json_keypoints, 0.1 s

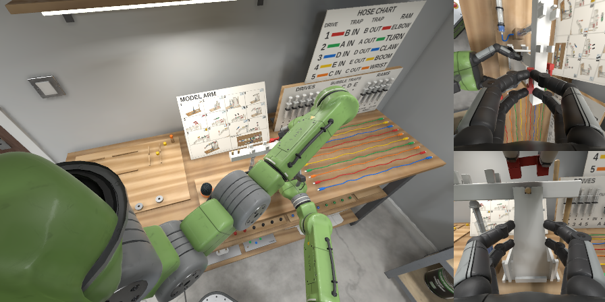R 623 91 146, 70 71 0, 71 -70 0, 44, tips 19 -30 146, 18 30 146, -18 35 146, -18 -35 146. L 622 86 255, 22 33 -92, 65 65 39, 0, tips 19 8 144, 18 -7 143, -18 -8 145, -18 13 146. Base. Head 29 49. Camera 103 37 774, 58 32 -75, 48 -88 0
{"right": {"points": [538.2, 5.9, 145.5, 600.1, 113.6, 145.6, 645.4, 68.6, 145.4], "thumb": [19.0, -29.8, 146.2], "index": [18.4, 30.1, 146.1], "middle": [-18.4, 34.9, 146.4], "ring": [-18.4, -34.7, 146.2]}, "left": {"points": [595.7, 46.8, 365.2, 628.7, 92.7, 258.8, 615.7, 79.7, 251.0], "thumb": [18.6, 7.7, 143.6], "index": [18.4, -6.7, 143.1], "middle": [-18.4, -8.5, 145.1], "ring": [-18.4, 13.3, 146.1]}, "base": [0.0, 0.0, 0.000], "head": [0.501, 0.848]}

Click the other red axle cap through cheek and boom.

{"right": {"points": [538.0, 5.8, 145.4, 605.1, 108.3, 145.4, 640.0, 73.6, 145.2], "thumb": [18.9, -14.3, 141.8], "index": [18.4, 8.6, 140.2], "middle": [-18.4, 9.1, 139.0], "ring": [-18.4, -10.0, 139.9]}, "left": {"points": [592.7, 47.8, 353.1, 628.1, 92.7, 247.1, 615.1, 79.7, 239.2], "thumb": [18.5, -21.2, 123.7], "index": [18.4, 30.3, 113.1], "middle": [-18.4, 30.6, 118.1], "ring": [-18.4, -29.7, 116.1]}, "base": [0.1, -0.1, 0.000], "head": [0.503, 0.848]}
